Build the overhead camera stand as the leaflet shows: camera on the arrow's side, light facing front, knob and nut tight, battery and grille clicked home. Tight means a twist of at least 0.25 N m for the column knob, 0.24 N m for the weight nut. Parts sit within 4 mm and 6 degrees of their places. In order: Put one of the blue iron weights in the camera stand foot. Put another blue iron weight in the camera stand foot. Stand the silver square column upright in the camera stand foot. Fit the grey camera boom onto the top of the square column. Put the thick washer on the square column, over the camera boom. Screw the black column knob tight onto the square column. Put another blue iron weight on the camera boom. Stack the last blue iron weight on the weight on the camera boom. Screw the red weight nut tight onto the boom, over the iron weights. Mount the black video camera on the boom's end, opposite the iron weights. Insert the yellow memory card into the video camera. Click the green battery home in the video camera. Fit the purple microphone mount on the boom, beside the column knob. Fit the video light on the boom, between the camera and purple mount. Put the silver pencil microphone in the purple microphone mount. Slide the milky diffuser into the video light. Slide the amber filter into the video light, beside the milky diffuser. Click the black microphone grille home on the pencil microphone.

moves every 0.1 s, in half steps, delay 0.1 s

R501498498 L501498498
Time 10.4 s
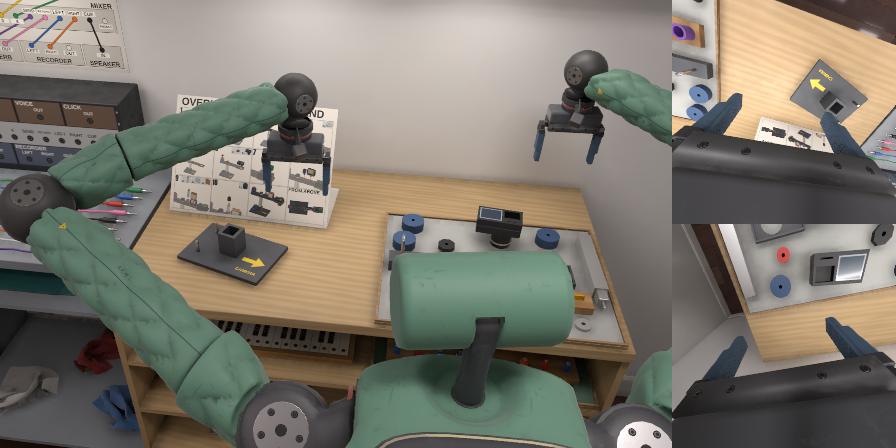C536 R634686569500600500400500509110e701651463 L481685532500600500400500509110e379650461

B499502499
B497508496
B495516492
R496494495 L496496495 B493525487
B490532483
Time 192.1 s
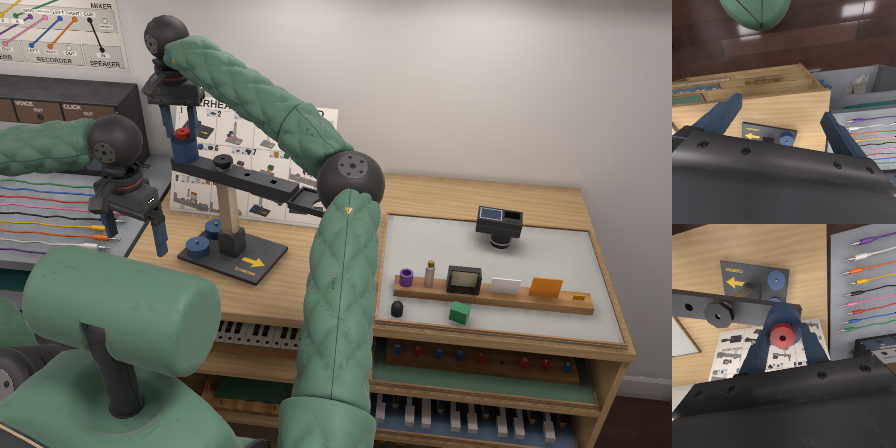C536 R418667558501600500401501490042e508646476 L409685485500600500411500545110e288658493

R500498496499406502500
R501498498500450500500
hold
R500496496
hold
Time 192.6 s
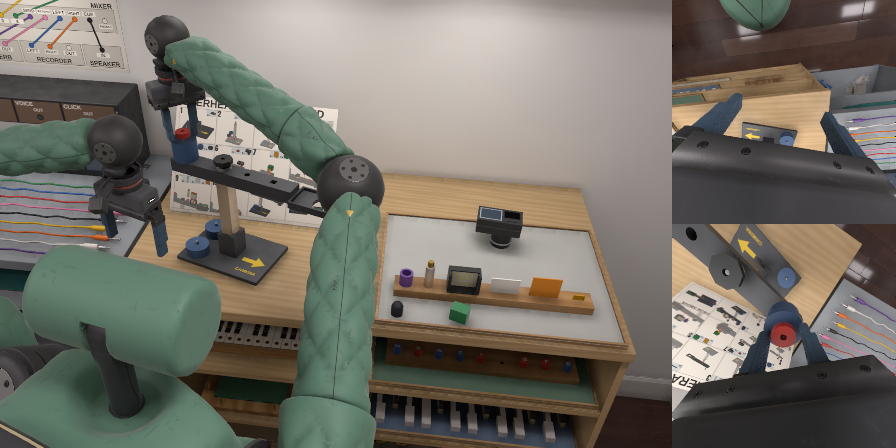C536 R418667558501600500414501449042e508648477 L409685485500600500411500545110e288658493

R502496497500500500460
R502496497500500500460
R500498496500500500460
R500498496500500500466
hold
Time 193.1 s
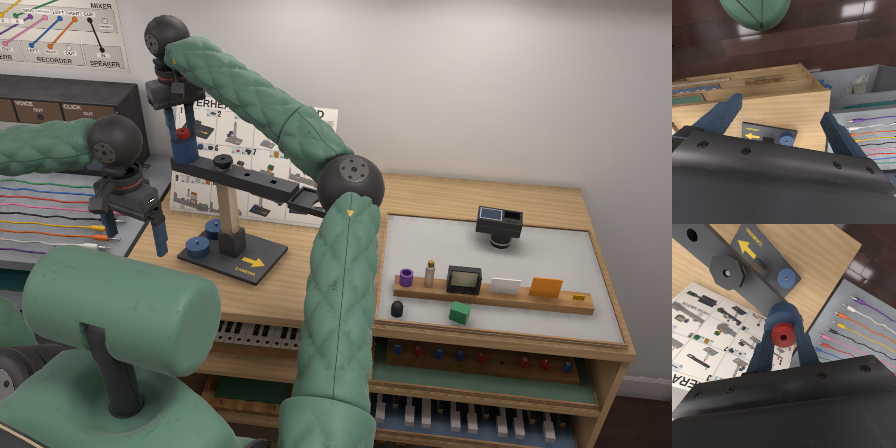C536 R418667558501600500414501449029e508648477 L409685485500600500411500545110e288658493

hold
R499498497500522500500e483482494
R499498497502564501500e484442477
R500498496502600501500e482438476
R502498497503614499500
R501498498503614499500
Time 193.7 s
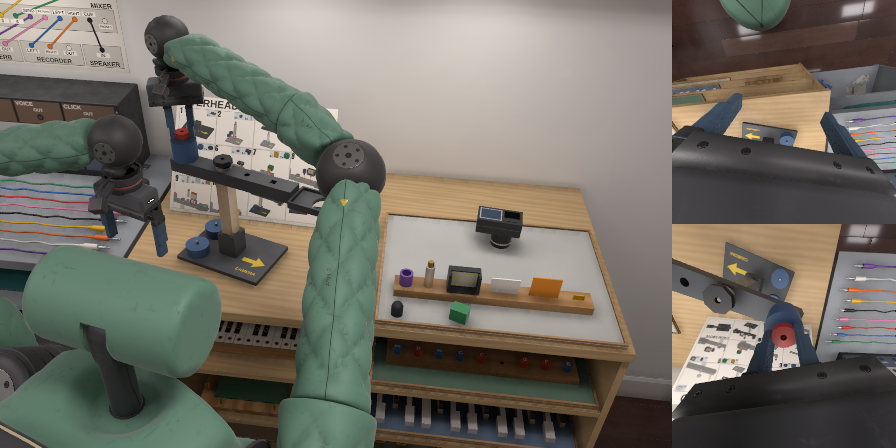C536 R418667558501600500400501495029e508638473 L409685484500600500411500545110e288658493

R499496497502618501500
R499496497502616501500
R499496497503616499500e477480492
R499496497503616499500
R499496497503616499500
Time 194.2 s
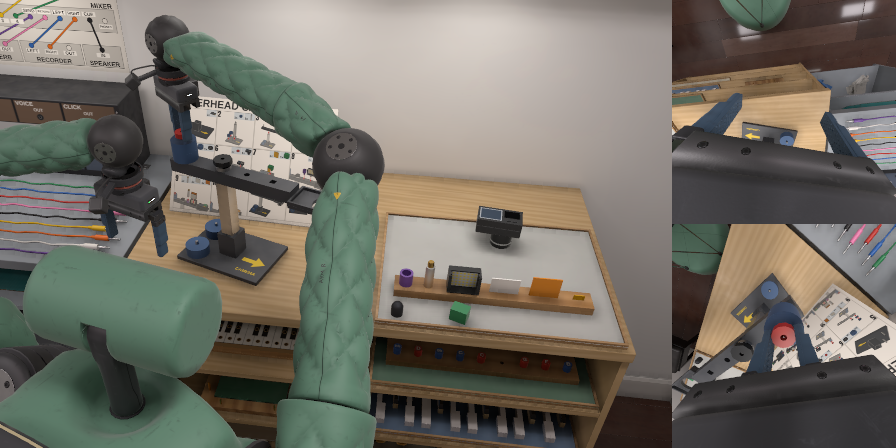C536 R418667558502600499445501584029e506631469 L409685485500600500411500545110e288659493

R498496499503616499500
R498496499503614499500e472478489
R498496499504612500500e475486494
R498496499504608500500
R498496499503606499500
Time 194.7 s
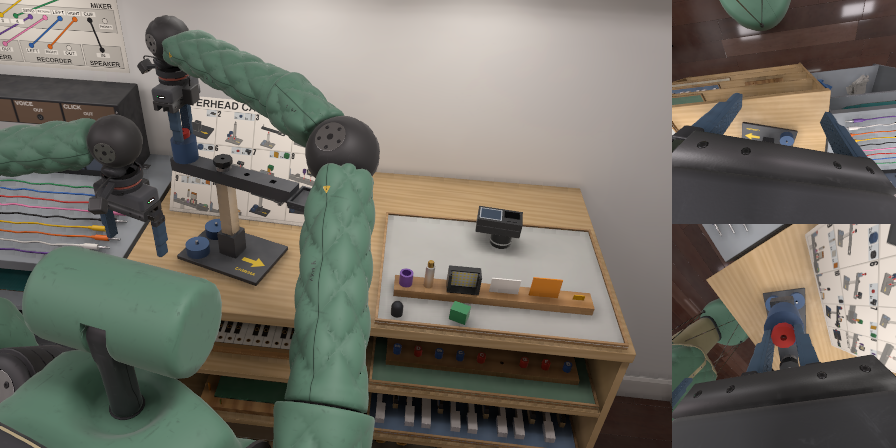C536 R418667558501600499542500591029e504624465 L409685484500600500411500545110e288659493

R498496499503608499500
R498496499503612499500
R498496499504614498500
R498496499504614498500
R498496499504614498500e458478487
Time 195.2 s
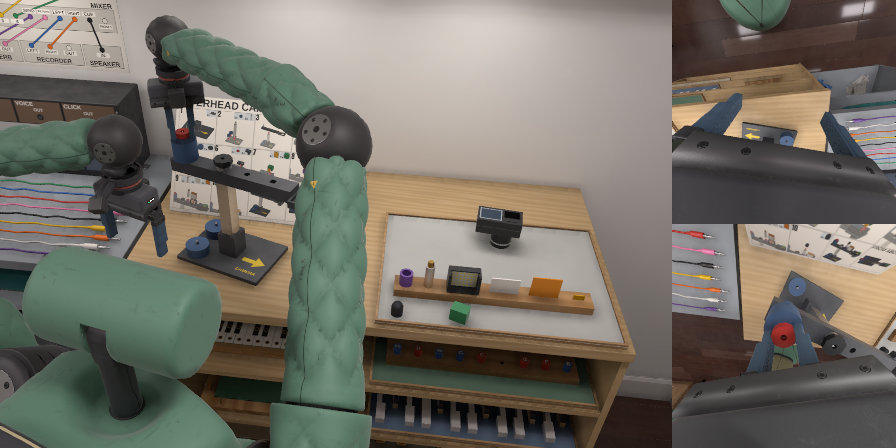C536 R418668558501600499599499514029e501618461 L409685485500600500411500545110e288659493

R498496499504614498500
R500496500503610499500
R501496498503604499500
R501496498503600499500e473502504
R499496497503600499500e482510510
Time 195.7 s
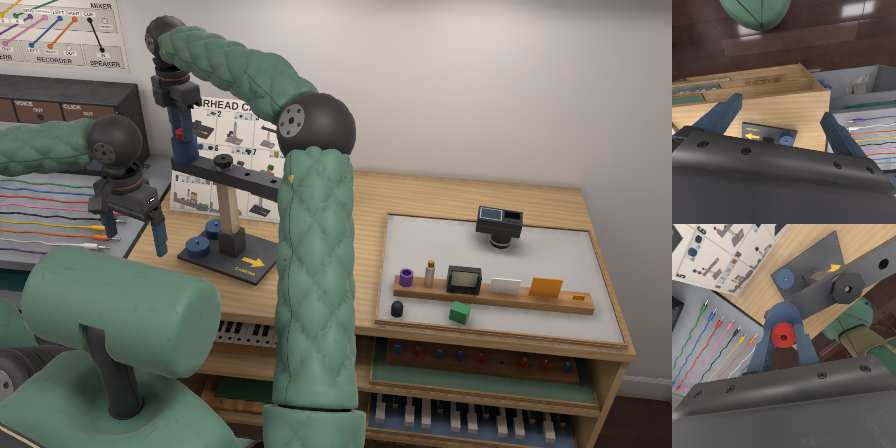C536 R418668558501600499567499426029e494610456 L409685485500600500411500545110e288659493

R501496498503600499500e492520516
R501498498503600499500e487516513
R501498498503600499500e490518515
R500498496503600499500e485512512
R500498496503598499500e485512509
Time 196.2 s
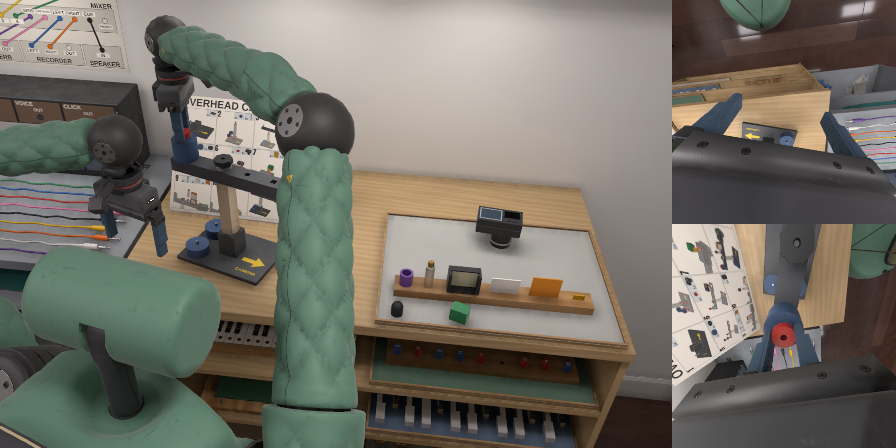C536 R418668558501600499475500403029e494610456 L409685485500600500411500545110e288658493

R500498496503564499500
R502498497501528498500
hold
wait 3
R502496497500500500514
hold
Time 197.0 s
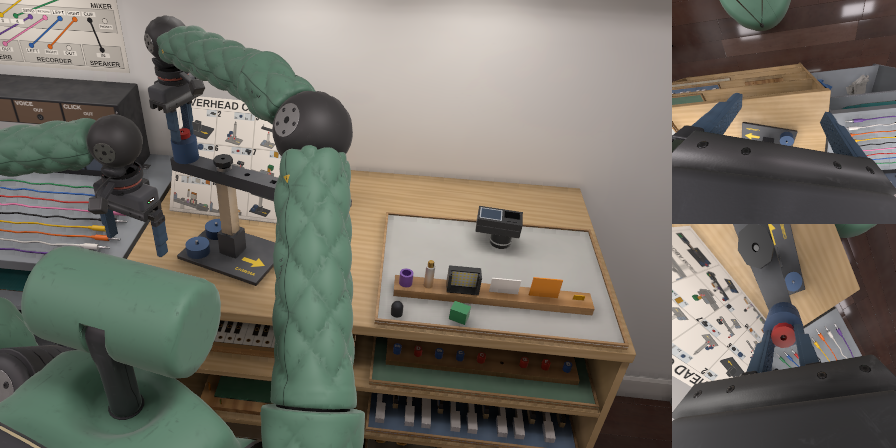C536 R418668558501600500448500415029e493609455 L409685485500600500411500545110e288658493

hold
hold
hold
hold
hold
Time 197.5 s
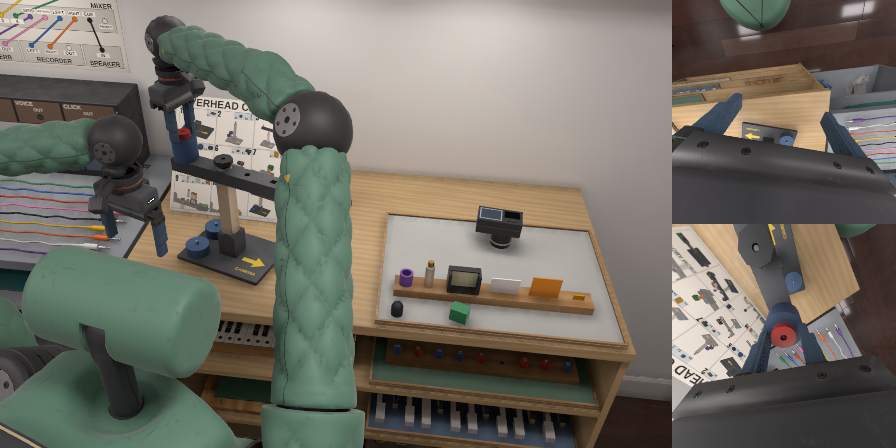C536 R418667558501600500448500415043e493609455 L409685485500600500411500545110e288658493

R499498497
R499498497500478500500
R500498496500436500500
R504496498500402500500
R502498497500388500500
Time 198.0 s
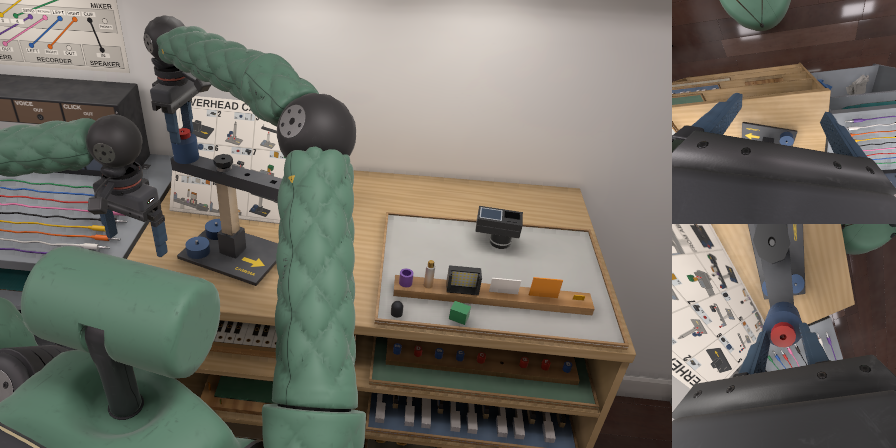C536 R418667558501600500475500403043e495610456 L409685485500600500411500545110e288658493

R502498497500388500500
R500498496498384499500
R500496496497384501500
R500498496497386501500
R502498497500388500500
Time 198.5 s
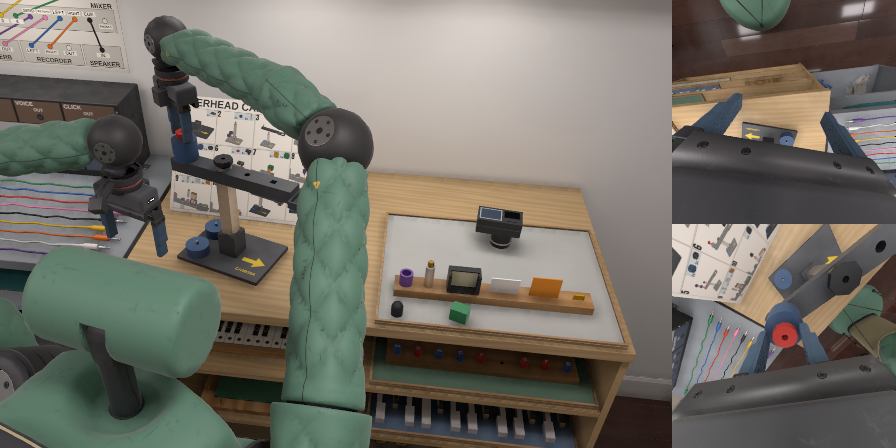C536 R418668558501600500570499429043e502619462 L409685485500600500411500545110e288659493

R499498497500386500500
R500496496500384500500e496540528
R500496496497384501500
R502496497497386501500
R502500497500386500500
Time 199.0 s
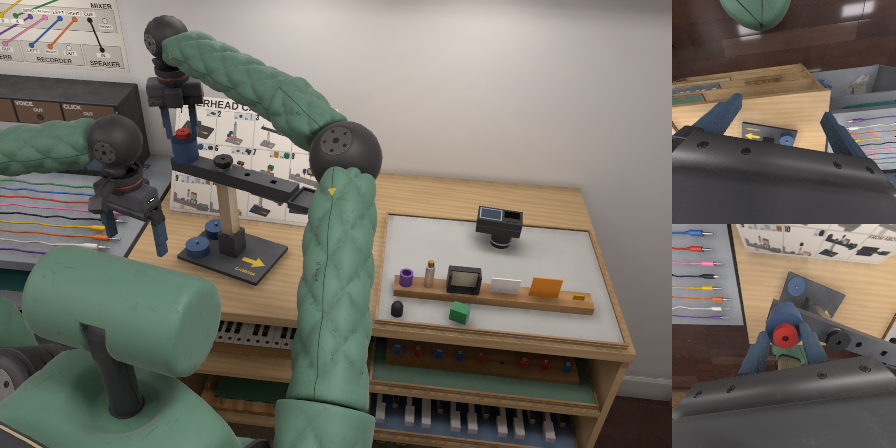C536 R418667558501600499597499522043e506627467 L409685485500600500411500545110e288658493

R502498497500384500500
R500496496498386499500
R499496497497386501500e486532517
R500498496497388501500
R500496496499384502500
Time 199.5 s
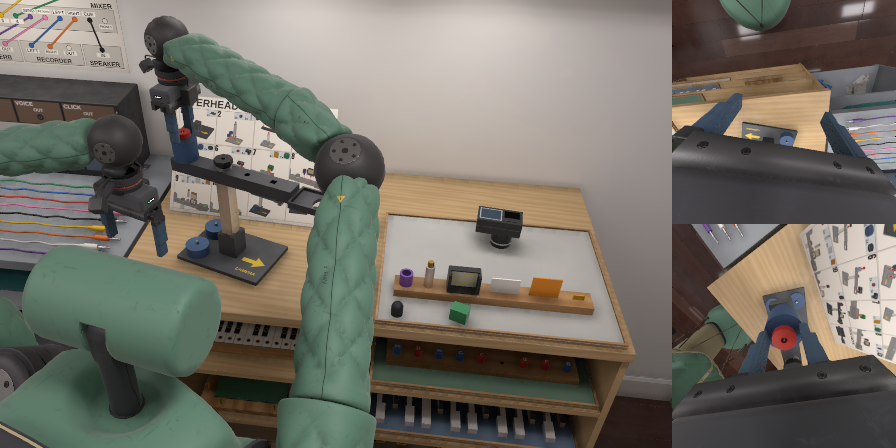C536 R418668558501600500531500595043e507635471 L409685485500600500411500545110e288658493

R502498497500384500500
R502498497500386500500
R500496496498386499500
R499498497498388499500
R499496497497388501500
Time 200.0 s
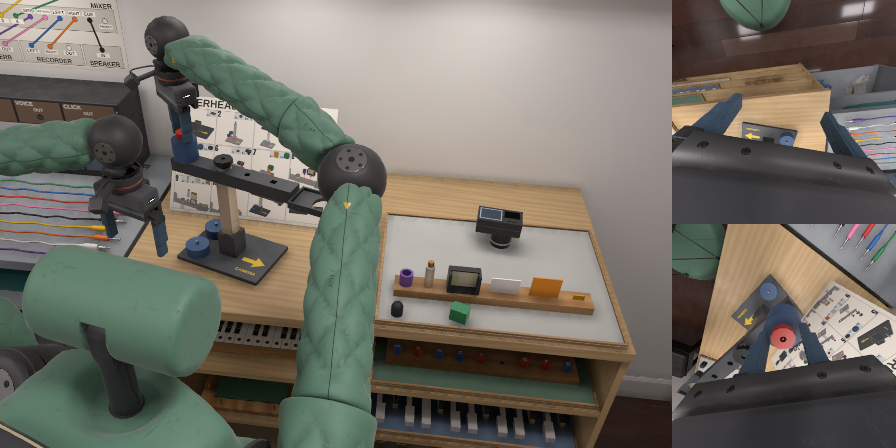C536 R418668558501600500435501576043e509641474 L409685485500600500411500545110e288658493

R502498497497384501500
R502498497500384500500
R502498497500384500500
R500496496498386499500
R500496496498406499500
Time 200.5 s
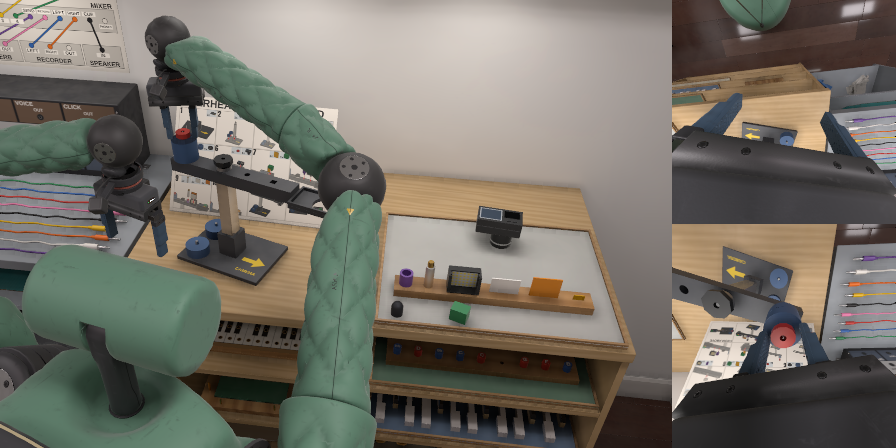C536 R418668558501600500402501483043e509646476 L409685485500600500411500545110e288658493

R500496496500448500500
hold
hold
hold
R499496497500502500460
R499498497500500500460
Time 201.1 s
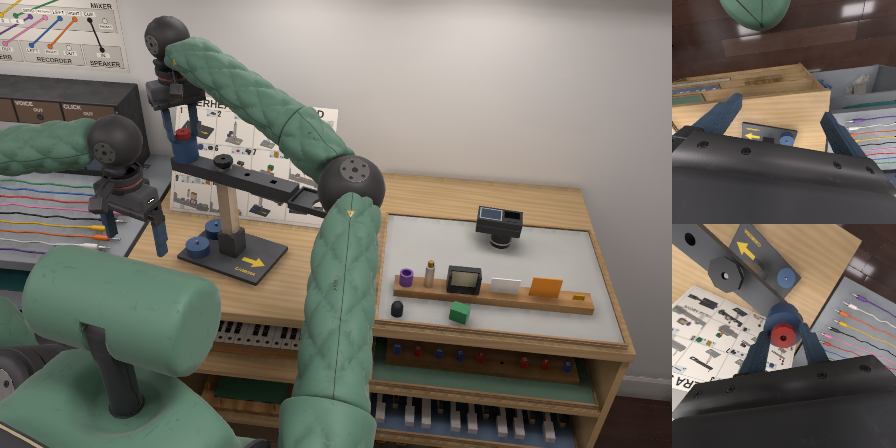C536 R418668558501600500412501452043e509648477 L409685485500600500411500545110e288658493

R500498496500500500464
hold
R500498496500522500500e485480493
R500498496500564500500e482438476
R500498496502598501500e480438475
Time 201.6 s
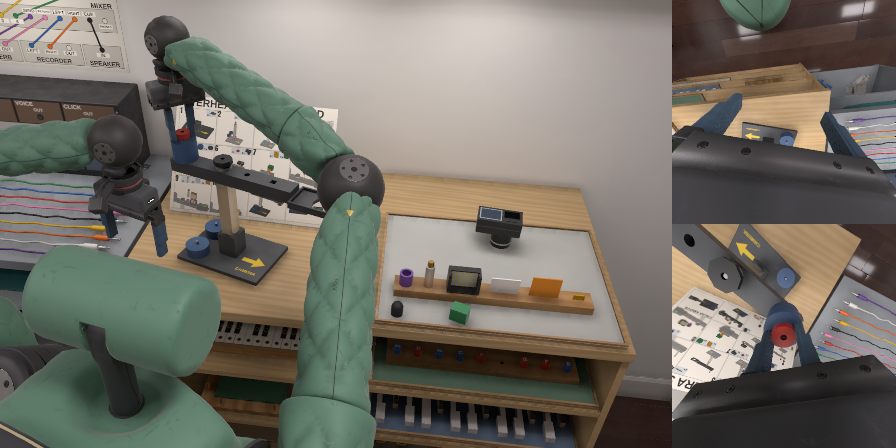C536 R418668558501600500410501456030e508646476 L409685485500600500411500545110e288658493

R502498497503612499500
R501498498503614499500
R499498497501616498500
R499496497501614498500e477480492
R499496497503614499500
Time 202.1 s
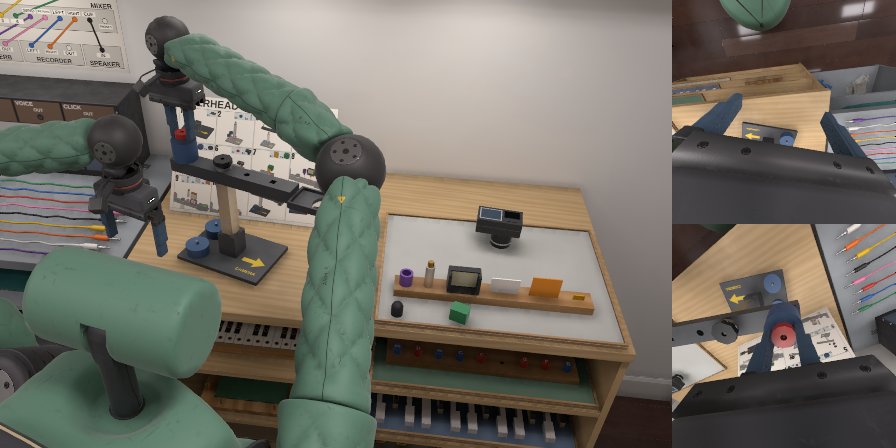C536 R418668558501600500413501549030e507634471 L409685485500600500411500545110e288659493

R499496497503614499500
R499496497503614499500
R498496499502614501500e472480492
R498496499502610501500
R498496499503606499500e475494498
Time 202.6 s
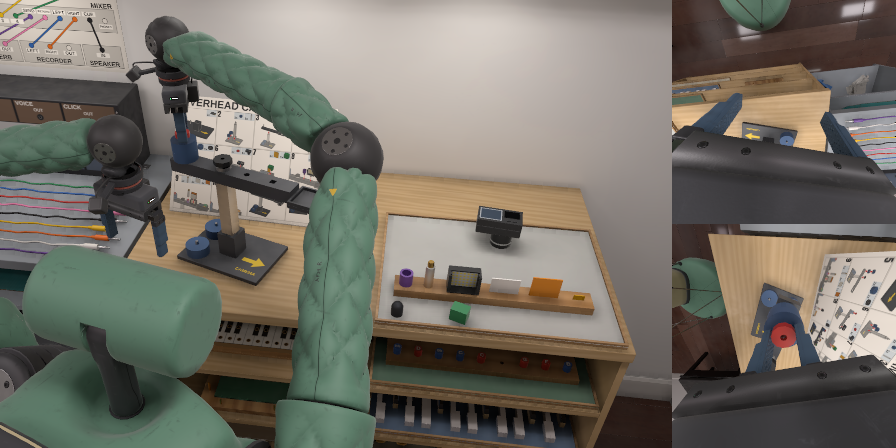C536 R418668558501600499496501600030e505626467 L409685485500600500411500545110e288659493

R497496498503610499500
R497496498503612499500
R498496499503614499500
R498496499504614500500
R498496499504614500500e467480488
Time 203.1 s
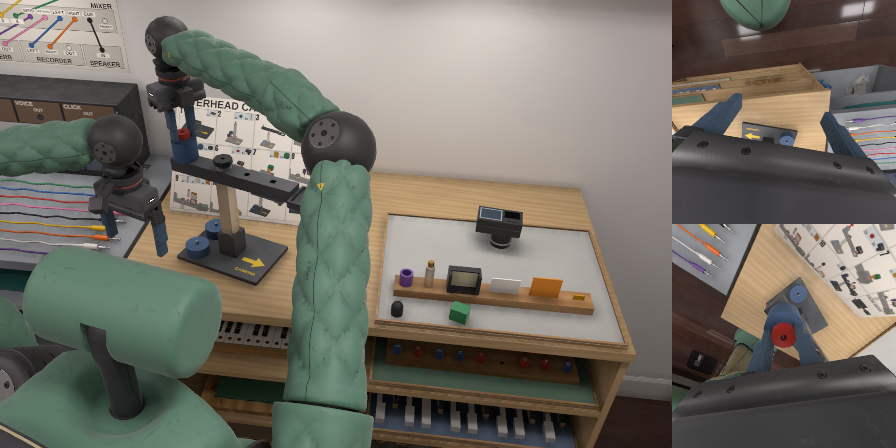C536 R418668558502600499582499558030e502620463 L409685485500600500411500545110e288659493

R498496499503616499500
R498496499503616499500
R498496499503612499500e460480488
R498496499503606499500
R499496497503602499500e467494495
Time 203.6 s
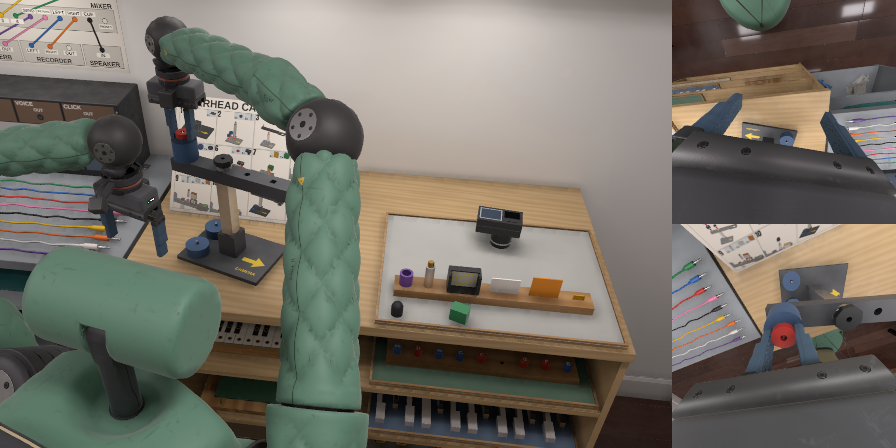C536 R418668558501600499592499461030e496612458 L409685485500600500411500545110e288659493

R499496497503600499500e478508505
R499496497503598499500e484514511
R501496498503600499500e492518516
R499496497503600499500
R499498497502600501500e490518515
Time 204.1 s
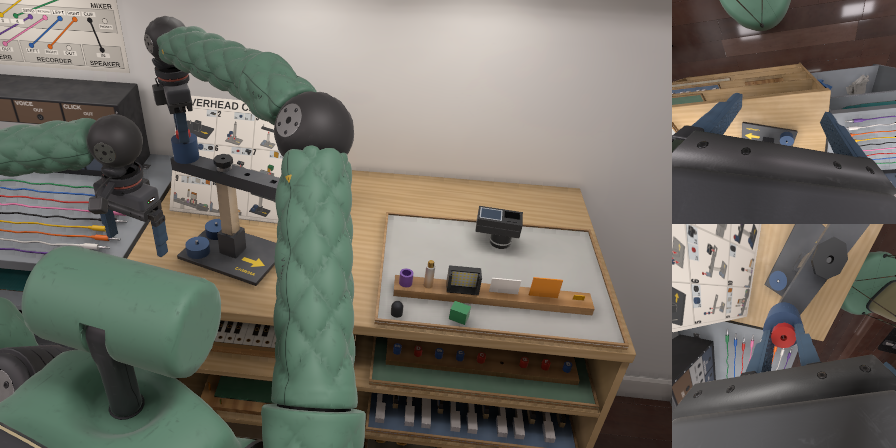C536 R418668558502600500526499404030e494610456 L409685485500600500411500545110e288658493

R499498497503598499500e490518512
R502496497502594501500e490516512
R502496497502558501500
R500496496502524501500
hold
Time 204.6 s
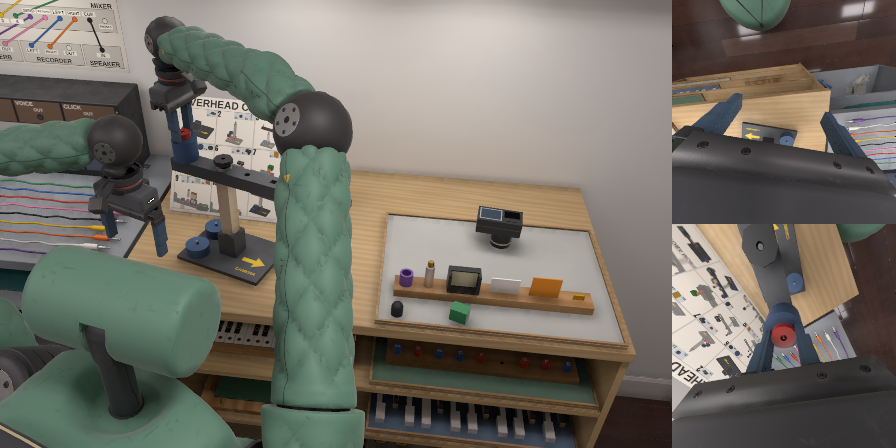C536 R418668558501600499450500413030e493609455 L409685485500600500411500545110e288658493

hold
R499496497500500500512
hold
hold
R502496497
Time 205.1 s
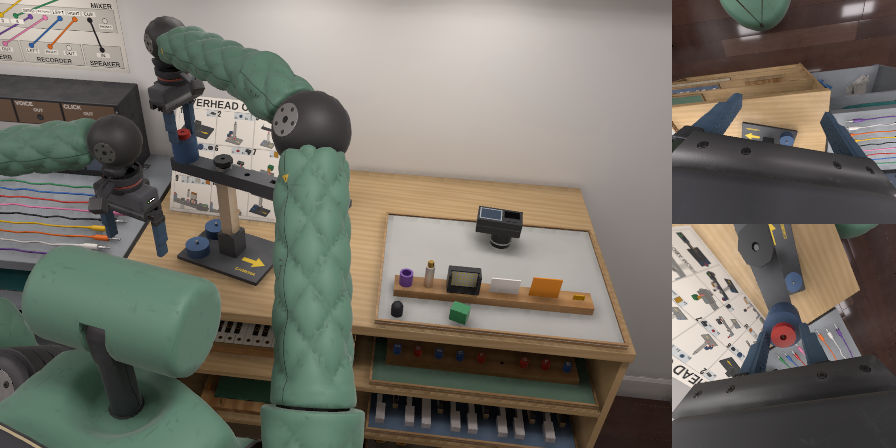C536 R418668558501600499448500414042e492609455 L409685485500600500411500545110e288658493

R502498497502492501500
R502498497500454500500
R502498497500414500500
R502498497498392499500
R502498497498388499500
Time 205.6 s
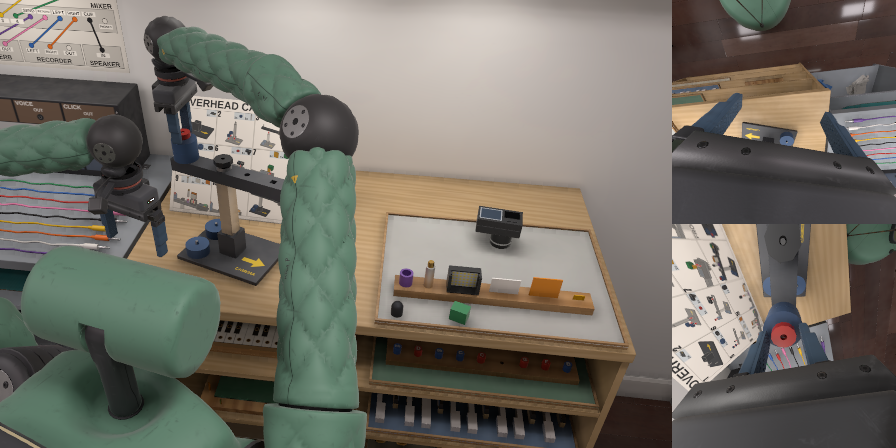C536 R418668558501600500487500401042e495611457 L409685485500600500411500545110e288658493

R500496496499390502500
R502496497499388502500
R502498497500390500500
R500498496500388500500
R500498496498386499500
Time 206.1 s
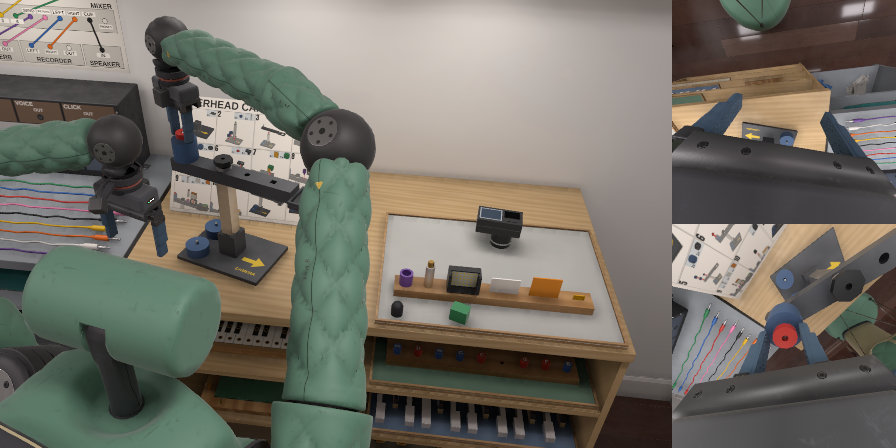C536 R418668558501600500576499435042e502620463 L409685485500600500411500545110e288658493

R502498497498388499500
R501498498498390499500e492538523
R501496498499386502500
R500496496499386502500
R502498497500388500500
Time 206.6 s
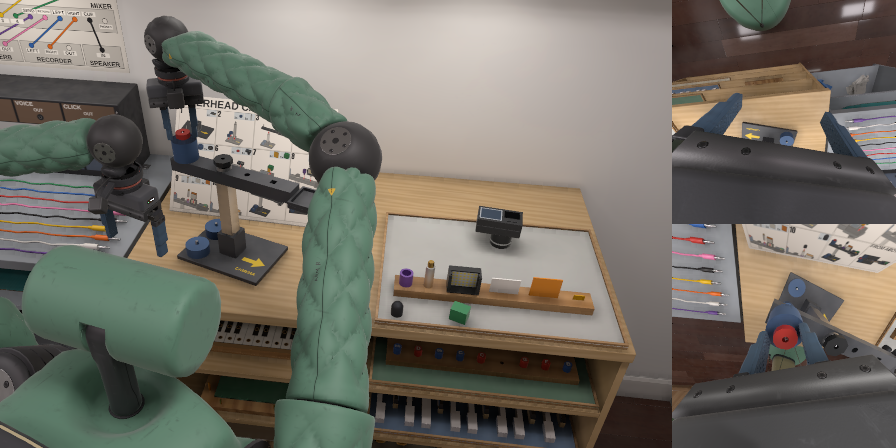C536 R418668558501600500595499530042e505627467 L409685485500600500411500545110e288658493

R500498496500388500500
R500498496498386499500
R500496496498388499500
R502496497498390499500
R502496497497390501500
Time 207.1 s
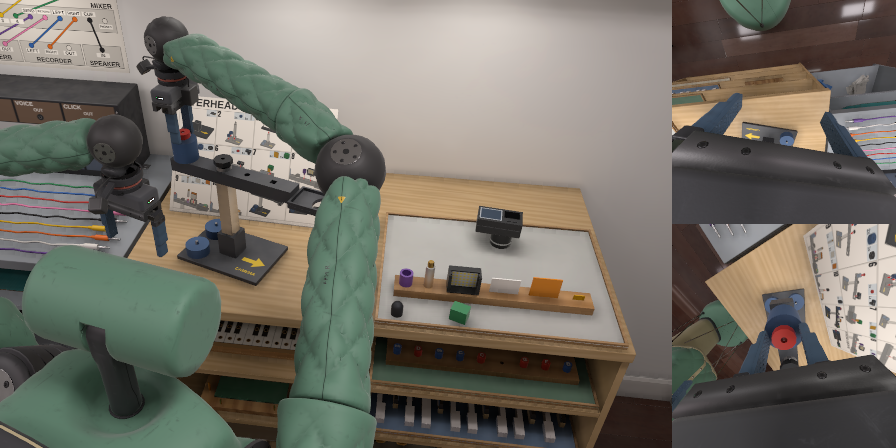C536 R418668558502600500525499597042e508635471 L409685485500600500411500545110e288658493

R500498496497388501500e485530516
R499498497499386502500
R500496496500388500500
R502498497500388500500
R500496496498386499500
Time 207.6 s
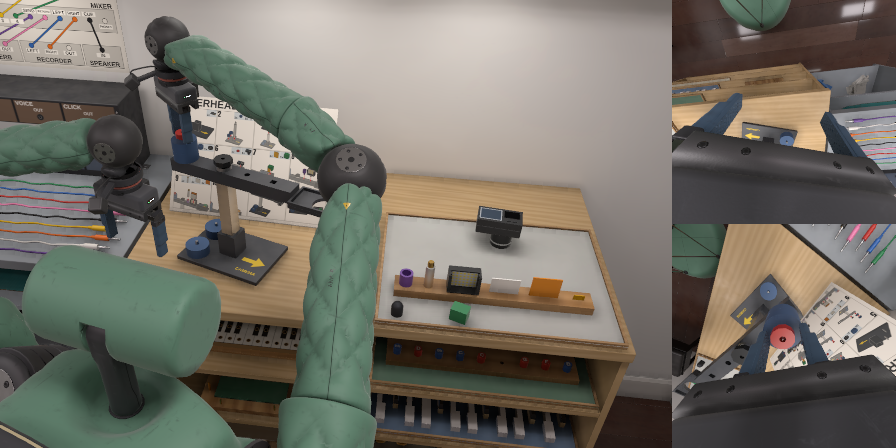C536 R418668558501600500432501573042e509641474 L409685485500600500411500545110e288658493

R499498497498388499500
R500498496498394499500
R502498497500432500500
R500496496500472500500
hold
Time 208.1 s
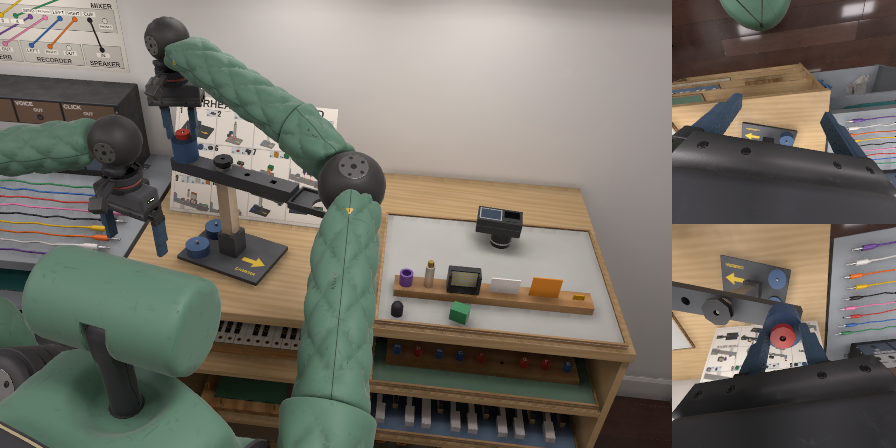C536 R418668558501600500400501502042e509646476 L409685485500600500411500545110e288658493

hold
R502496497500502500493
hold
hold
R499498497500500500493
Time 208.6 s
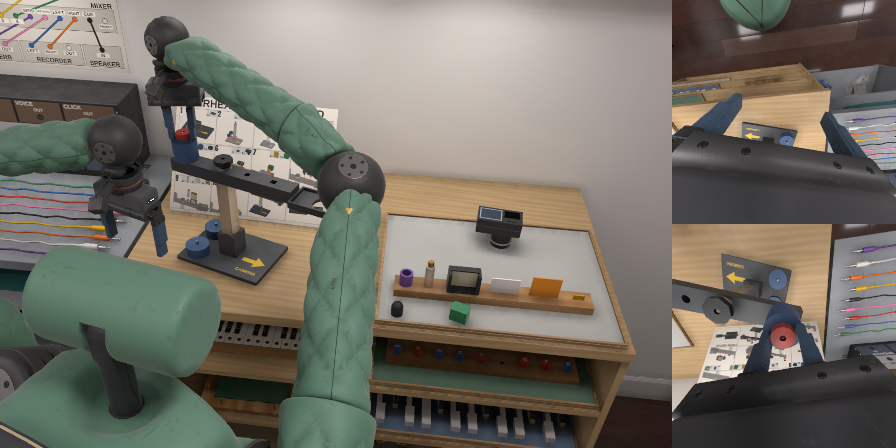C536 R418668558502600500400502502035e509645476 L409685485500600500411500545110e288658493

hold
R499498497500500500493
hold
hold
R499498497500506500500e487498499
R499498497502540501500e485470490
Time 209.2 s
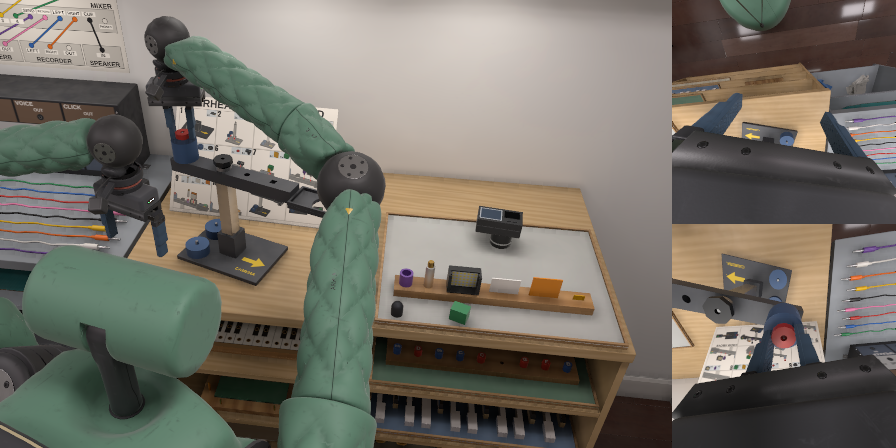C536 R418668558502600500400502502029e508646476 L409685485500600500411500545110e288659493

R499498497502576501500
R500496496502596501500
R499496497502600501500e482486495
R499496497502602501500
R498496496503602499500
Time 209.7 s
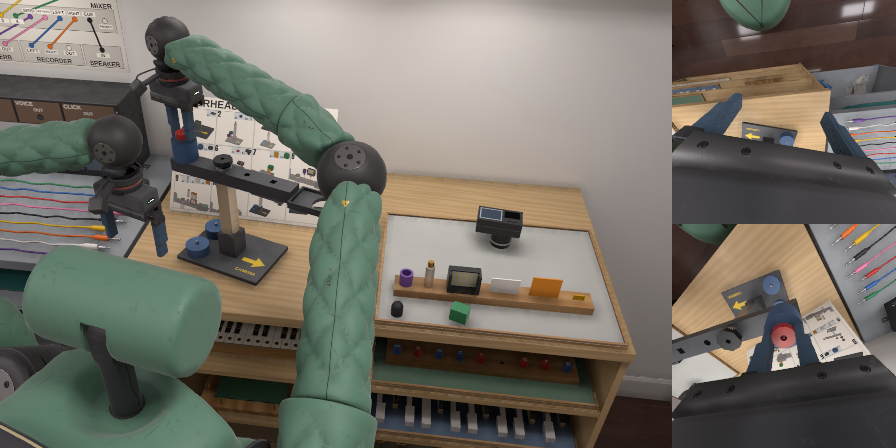C536 R418668558501600500420501560029e508638473 L409685485500600500411500545110e288659493

R498496496503600499500
R498496496503600499500
R499496497502600501500
R498496499502600501500e480484494
R498496499503600499500
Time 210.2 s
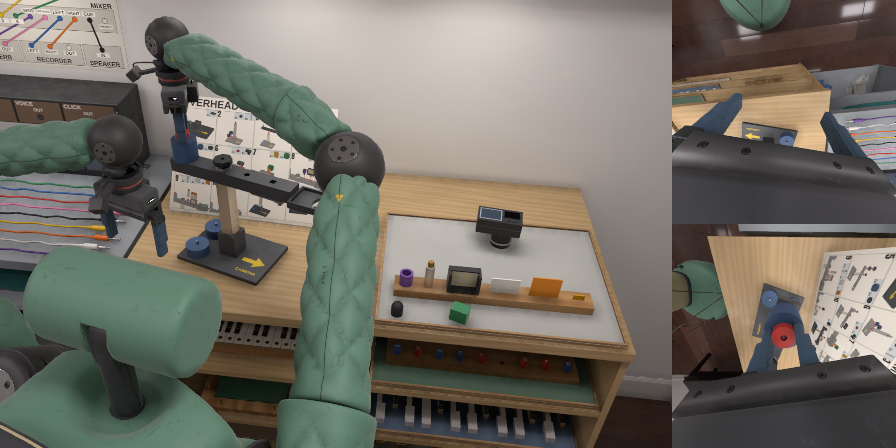C536 R418668558502600499498501600029e507632470 L409685485500600500411500545110e288659493

R498496499503598499500
R498496499503582499500
R498496499504568500500
R498496499503558499500
R498496499503556499500
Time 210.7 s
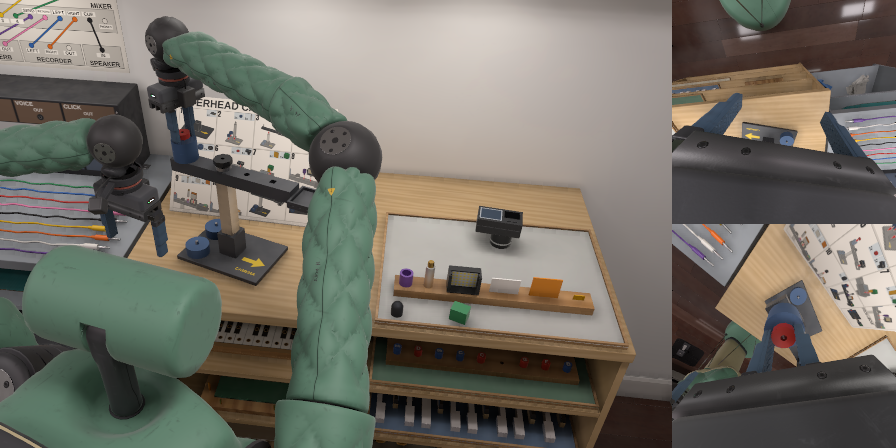C536 R418668558501600499569500573029e505627467 L409685485500600500411500545110e288659493

R498496499503556499500
R498496499503558499500
R498496499503558499500
R498496499503558499500
R499496497503558499500
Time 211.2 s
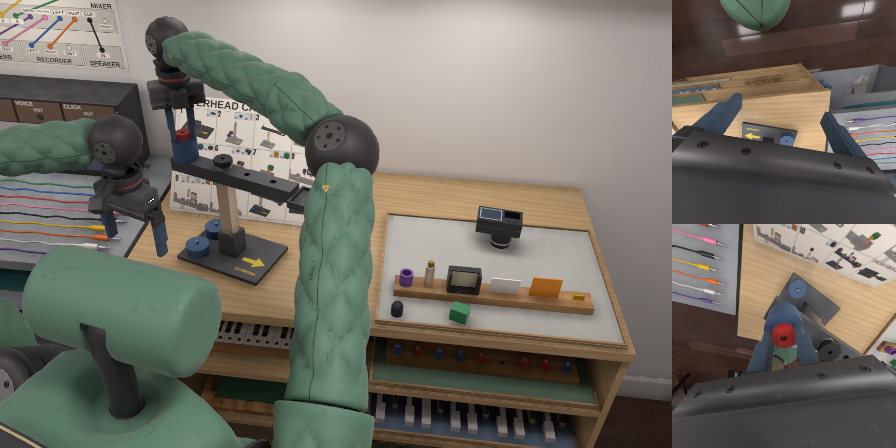C536 R418668558501600499595499530029e504623465 L409685485500600500411500545110e288659493

R499496497503558499500
R498496499503558499500
R498496499503556499500
R499496497502538501500
hold
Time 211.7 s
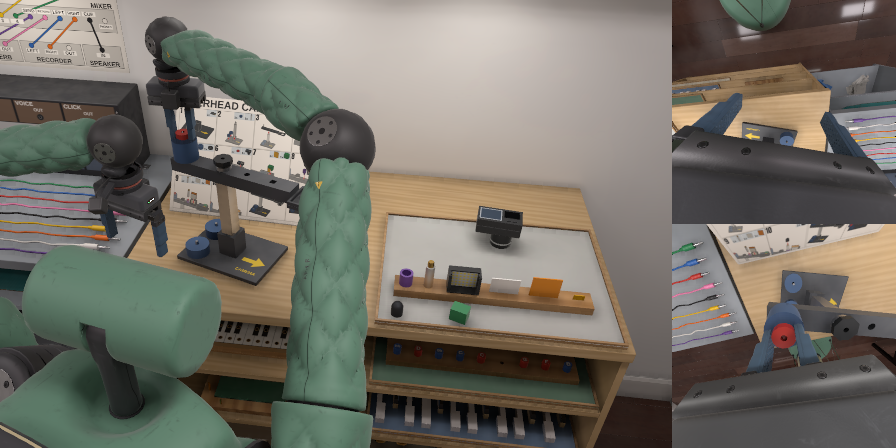C536 R418668558501600500598499478030e502619462 L409685485500600500411500545110e288658493

R499496497500504500504
hold
hold
hold
hold
R498496496500502500511
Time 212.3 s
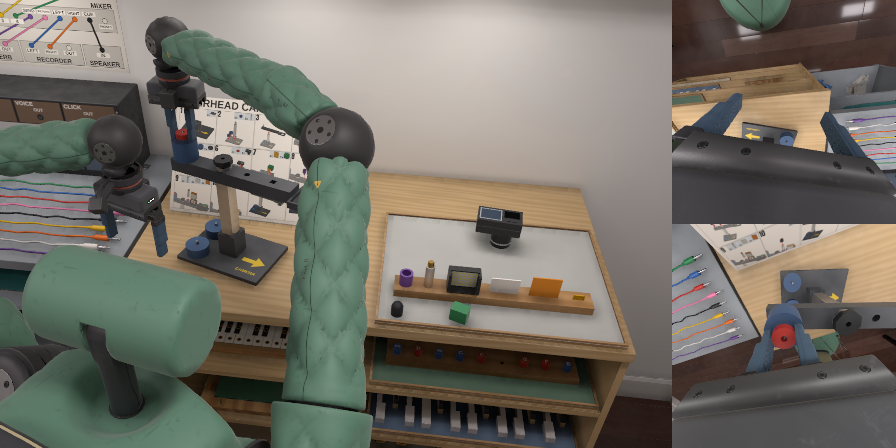C536 R418668558501600500597499475030e502619462 L409685485500600500411500545110e288658493

hold
hold
hold
R505486496
R505470496500498500500
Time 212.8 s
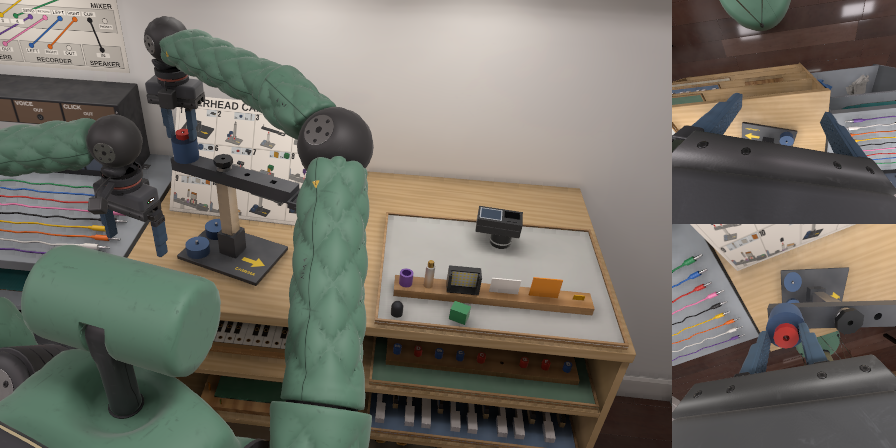C536 R418668558501600500597499475041e501619462 L409685485500600500411500545110e288658493

R521456497500494500500
R550448496500488500500
R583456497502482501500
R605474496502478501500
R615490498500476500500
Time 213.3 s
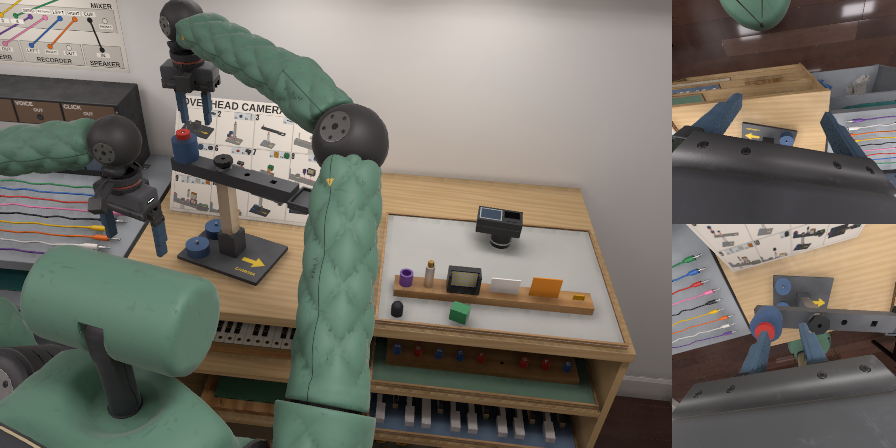C536 R430658558501600500599499484041e507616460 L409685484500600500411500545110e288658494

R614500497498476499500
R608504498500474500500
R606506497500474500500
R609510497500474500500
R614514497500472500500
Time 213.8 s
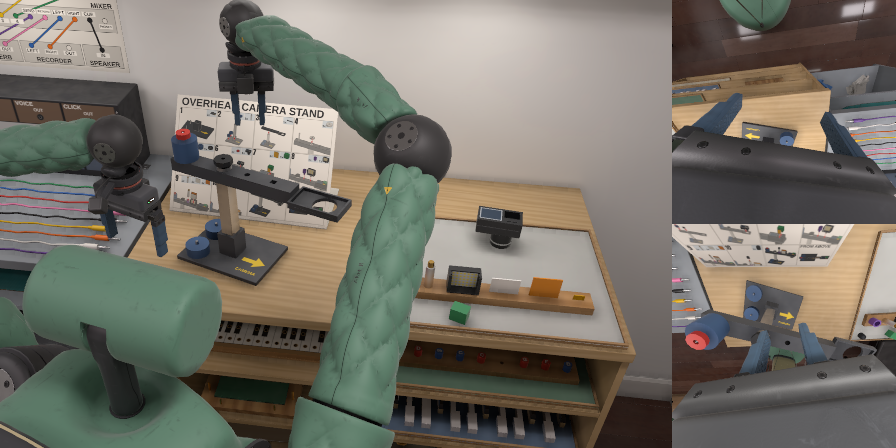C536 R458659558501600500600499507041e530618456 L409685485500600500411500545110e288659493

R611516498500472500500
R611518498500472500500e561530490
R609516497500472500500
R609518497500470500500
R609520497500470500500
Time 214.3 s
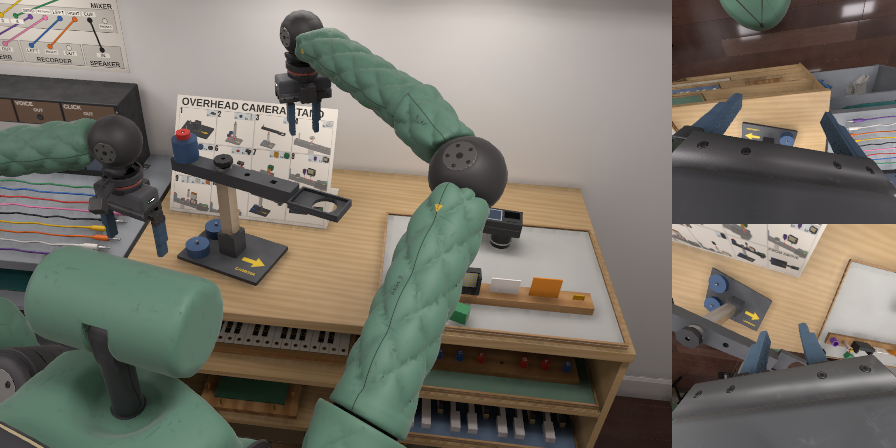C536 R487664558500600501595500532041e551624450 L409685485500600500411500545110e288659493

R611524498500470500500
R609524497500472500500
R609526497500472500500e547536490
R608524498500470500500e543532489
R606524497500470500500
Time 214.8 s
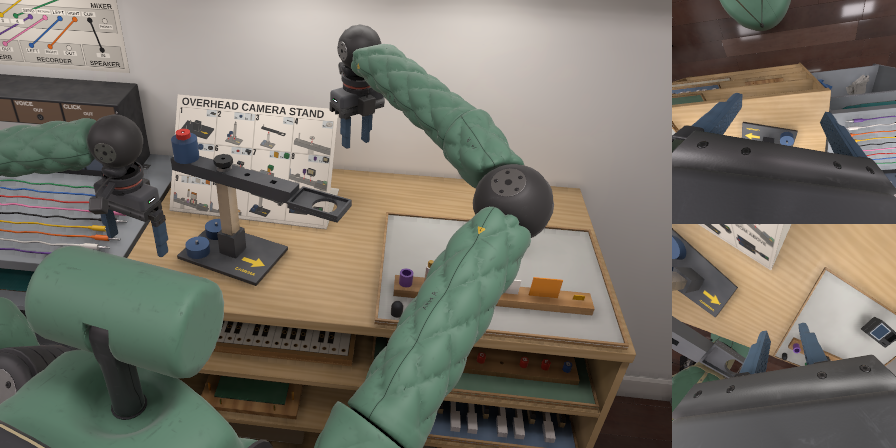C536 R515671559500600501583500556041e568632445 L409685485500600500411500545110e288659493

R606528497500470500500
R604528498501472498500
R608530498501472498500
R609530497500472500500
R605532496500472500500
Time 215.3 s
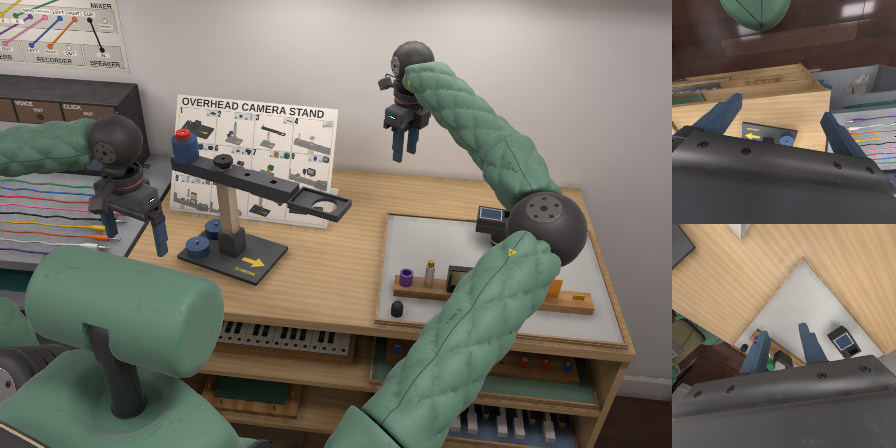C536 R543679559500600501565500576041e580641439 L409685485500600500411500545110e287659493

R604534498500472500500
R602534497500474500500e520534499
R605538496498474499500
R604540498501474498500
R601542499501476498500
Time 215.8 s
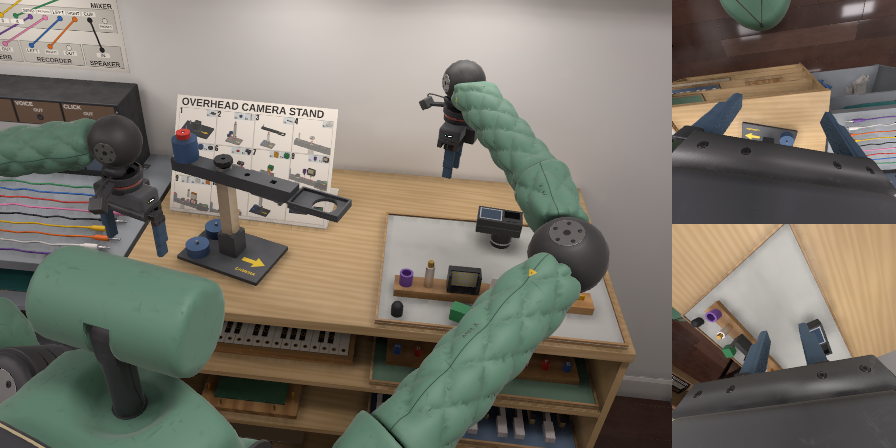C536 R570689559500600500544501590041e589649434 L409685485500600500411500545110e287659493

R602546497500478500500
R598548496500478500500
R592554498500480500500
R583560497501486498500
R563556498501492498500
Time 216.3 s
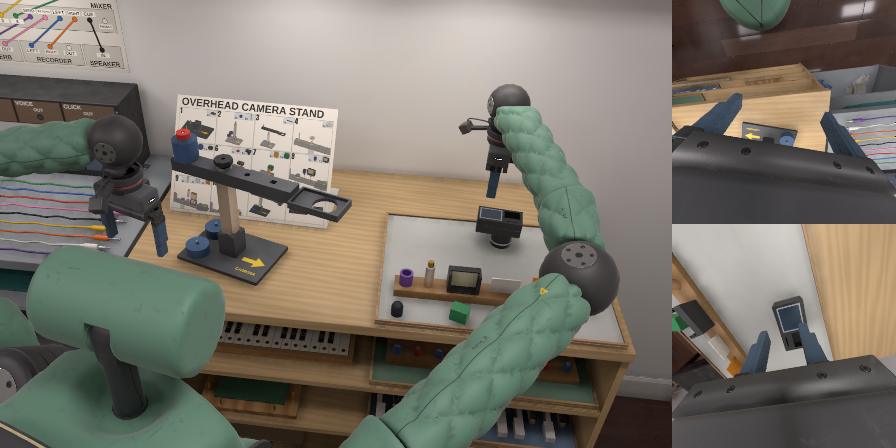C536 R595703559499600500526501596041e595659433 L409685485500600500411500545110e287660493

R540546497
R517528496
R505512496
hold
hold
